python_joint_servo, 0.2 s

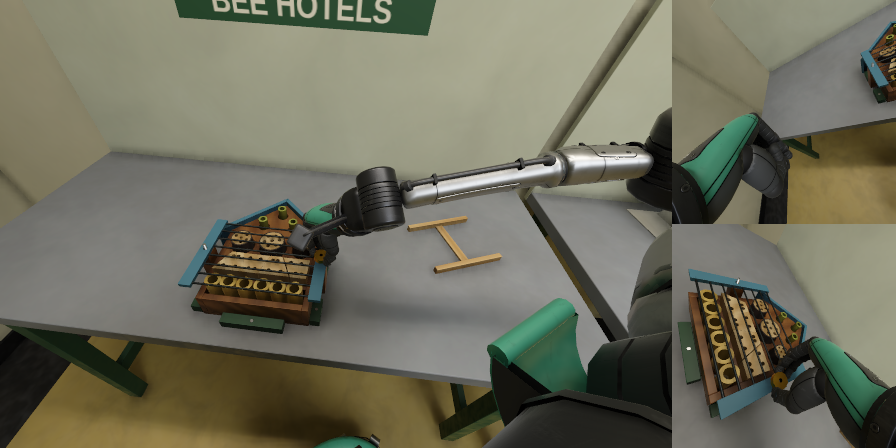R joints 110 73 -119 138 46 -61 72, 412 -187 114, 0 0 -100, 99 12 0, 19, tips 15 27 124, 24 61 126, 6 61 126, -10 43 56, -22 42 51. L joints 90 98 -66 129 87 -70 24, 410 337 272, 0 1 -100, -99 16 0, 0, tips 22 -44 80, 17 -48 125, 6 -43 74, -10 -41 66, -22 -39 60. Torso joints 272. Base. Head -28 39. Camera 117 -41 510, 62 -37 -69, -47 -88 5
right.servo_j([1.921, 1.266, -2.071, 2.407, 0.807, -1.060, 1.255])
right.gripper.move(0.019)
right.move_thumb(0.015, 0.027, 0.124)
right.move_index(0.024, 0.061, 0.126)
right.move_middle(0.006, 0.061, 0.126)
right.move_ring(-0.010, 0.043, 0.056)
right.move_little(-0.022, 0.042, 0.051)
left.servo_j([1.566, 1.708, -1.158, 2.248, 1.525, -1.214, 0.417])
left.gripper.move(0.000)
left.move_thumb(0.022, -0.044, 0.080)
left.move_index(0.017, -0.048, 0.125)
left.move_middle(0.006, -0.043, 0.074)
left.move_ring(-0.010, -0.041, 0.066)
left.move_little(-0.022, -0.039, 0.060)
torso.move(0.272)
base.move(0.000, 0.000, 0.000)
head.move(-0.494, 0.684)

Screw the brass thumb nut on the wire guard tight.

right.servo_j([1.860, 1.041, -2.004, 2.381, 0.811, -1.477, 1.860])
right.gripper.move(0.004)
right.move_thumb(0.018, 0.047, 0.118)
right.move_index(0.021, 0.047, 0.121)
right.move_middle(0.005, 0.048, 0.120)
right.move_little(-0.021, 0.042, 0.051)
left.servo_j([1.564, 1.709, -1.160, 2.249, 1.524, -1.210, 0.417])
left.move_thumb(0.022, -0.045, 0.080)
left.move_middle(0.006, -0.044, 0.075)
left.move_ring(-0.010, -0.041, 0.067)
torso.move(0.273)
head.move(-0.493, 0.683)
